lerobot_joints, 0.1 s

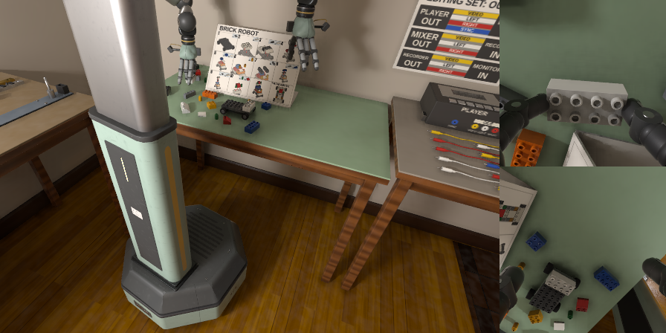R joints 100 38 -125 112 -60 -4 -68, 461 -205 981, 1 0 -100, -66 -75 0, 100, tips 0 -59 145, 23 103 129, 0 58 147, -23 103 129. L joints 53 49 -90 86 -60 -20 -36, 450 306 797, -2 -2 -100, 92 39 -2, 57, tips 0 41 145, 23 -90 139, 0 -34 146, -23 -95 135. Torso joints 888. Base. Camera -510 -574 1299, 68 37 -63, 52 -85 7
{"right_j1.pos": 99.6, "right_j2.pos": 38.3, "right_j3.pos": -124.8, "right_j4.pos": 112.3, "right_j5.pos": -60.3, "right_j6.pos": -3.9, "right_j7.pos": -68.1, "right_grip.pos": 79, "right_thumb_x.pos": 0.0, "right_thumb_y.pos": -59.4, "right_thumb_z.pos": 145.2, "right_index_x.pos": 23.0, "right_index_y.pos": 102.8, "right_index_z.pos": 128.9, "right_middle_x.pos": 0.0, "right_middle_y.pos": 57.8, "right_middle_z.pos": 146.7, "right_ring_x.pos": -23.0, "right_ring_y.pos": 102.8, "right_ring_z.pos": 128.8, "left_j1.pos": 52.9, "left_j2.pos": 48.7, "left_j3.pos": -89.7, "left_j4.pos": 85.7, "left_j5.pos": -59.5, "left_j6.pos": -20.1, "left_j7.pos": -36.0, "left_grip.pos": 45, "left_thumb_x.pos": 0.0, "left_thumb_y.pos": 40.7, "left_thumb_z.pos": 144.9, "left_index_x.pos": 23.0, "left_index_y.pos": -90.0, "left_index_z.pos": 139.3, "left_middle_x.pos": 0.0, "left_middle_y.pos": -33.8, "left_middle_z.pos": 146.1, "left_ring_x.pos": -23.0, "left_ring_y.pos": -95.2, "left_ring_z.pos": 135.4, "t1.pos": 887.5, "forward.pos": 0.0, "left.pos": 0.0, "turn_left.pos": 0.0}

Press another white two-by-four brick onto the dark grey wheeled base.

{"right_j1.pos": 99.6, "right_j2.pos": 38.3, "right_j3.pos": -124.8, "right_j4.pos": 112.2, "right_j5.pos": -60.3, "right_j6.pos": -3.9, "right_j7.pos": -68.2, "right_grip.pos": 79, "right_thumb_x.pos": 0.0, "right_thumb_y.pos": -59.8, "right_thumb_z.pos": 145.1, "right_index_x.pos": 23.0, "right_index_y.pos": 102.3, "right_index_z.pos": 128.9, "right_middle_x.pos": 0.0, "right_middle_y.pos": 57.9, "right_middle_z.pos": 146.6, "right_ring_x.pos": -23.0, "right_ring_y.pos": 102.4, "right_ring_z.pos": 128.9, "left_j1.pos": 54.3, "left_j2.pos": 45.7, "left_j3.pos": -88.8, "left_j4.pos": 92.0, "left_j5.pos": -65.6, "left_j6.pos": -23.7, "left_j7.pos": -28.1, "left_grip.pos": 33, "left_thumb_x.pos": 0.0, "left_thumb_y.pos": 12.1, "left_thumb_z.pos": 138.0, "left_index_x.pos": 23.0, "left_index_y.pos": -90.0, "left_index_z.pos": 139.8, "left_middle_x.pos": 0.0, "left_middle_y.pos": 7.2, "left_middle_z.pos": 130.1, "left_ring_x.pos": -23.0, "left_ring_y.pos": -89.1, "left_ring_z.pos": 139.7, "t1.pos": 887.5, "forward.pos": 0.0, "left.pos": 0.2, "turn_left.pos": 0.0}
